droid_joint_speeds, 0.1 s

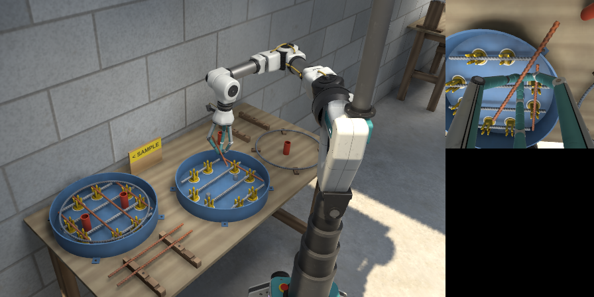R joints 75 78 -80 120 -97 83 22, 399 -307 96, 6 3 -100, -94 -35 -7, 0, tips 0 -4 199, 4 3 199, -4 3 199. Torso joints 369. Base. Camera 354 1059 1073, 2 -82 -57, -100 -5 4

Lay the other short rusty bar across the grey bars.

[0.04, -0.56, -0.02, -0.05, -0.05, 0.07, -0.12, 0.93, 0.000, 0.000, 0.000, 0.000, 0.000, 0.000, 0.000, 0.000, 0.000, 0.001, 0.000, 0.000, 0.00]
